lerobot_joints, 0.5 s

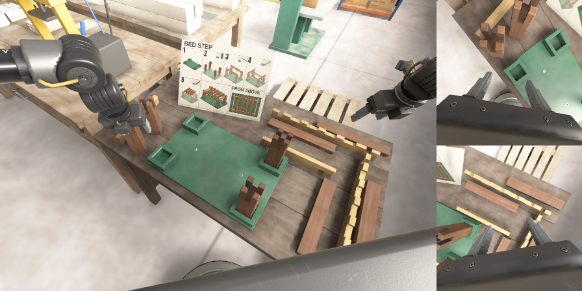R joints 115 79 -114 108 -72 -6 -58, 479 -547 257, 34 -3 -94, -8 -100 0, 72. L joints 101 24 -110 101 -68 -11 -17, 589 176 214, 31 -1 -95, -5 -100 0, 72. Torso joints 791. Base. Head -10 53. Camera 124 -13 699, 59 -10 -80, -17 -98 0
{"right_j1.pos": 115.1, "right_j2.pos": 79.2, "right_j3.pos": -114.0, "right_j4.pos": 107.9, "right_j5.pos": -72.3, "right_j6.pos": -6.3, "right_j7.pos": -57.9, "right_grip.pos": 65, "left_j1.pos": 100.8, "left_j2.pos": 24.2, "left_j3.pos": -110.1, "left_j4.pos": 101.0, "left_j5.pos": -67.8, "left_j6.pos": -10.5, "left_j7.pos": -16.7, "left_grip.pos": 65, "t1.pos": 791.4, "forward.pos": 0.0, "left.pos": 0.0, "turn_left.pos": 0.0, "pan.pos": -10.0, "tilt.pos": 53.1}

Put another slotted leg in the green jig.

{"right_j1.pos": 115.6, "right_j2.pos": 80.1, "right_j3.pos": -113.7, "right_j4.pos": 108.8, "right_j5.pos": -72.9, "right_j6.pos": -6.4, "right_j7.pos": -57.9, "right_grip.pos": 65, "left_j1.pos": 101.3, "left_j2.pos": 24.3, "left_j3.pos": -109.9, "left_j4.pos": 102.4, "left_j5.pos": -68.3, "left_j6.pos": -10.8, "left_j7.pos": -15.4, "left_grip.pos": 65, "t1.pos": 791.4, "forward.pos": 98.2, "left.pos": 3.5, "turn_left.pos": 4.2, "pan.pos": -10.0, "tilt.pos": 53.1}
